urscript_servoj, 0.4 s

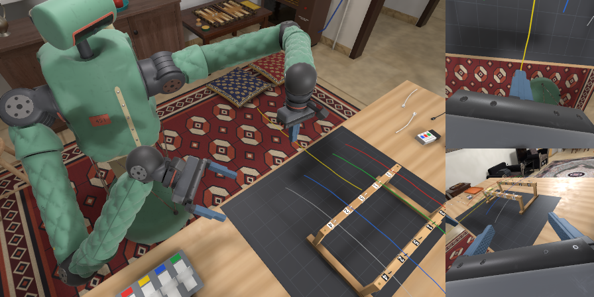R joints 53 5 -41 124 -150 80 24, 678 198 1035, 62 72 -31, 75 -66 0, 110. L joints -19 94 37 126 -82 96 39, 555 510 965, 15 1 -99, 2 -100 -1, 0. Torso joints 458. Camera 960 50 1586, -58 29 -76, 46 89 -1
servoj([0.9220, 0.0811, -0.7175, 2.1558, -2.6196, 1.4021, 0.4239]) # right
rq_move(0) # right
servoj([-0.3236, 1.6387, 0.6459, 2.1954, -1.4359, 1.6803, 0.6878]) # left
rq_move(255) # left
set_torso([0.458])

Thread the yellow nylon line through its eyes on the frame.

servoj([-0.3989, 1.6606, 0.6992, 2.1793, -1.4380, 1.6516, 0.6870]) # left
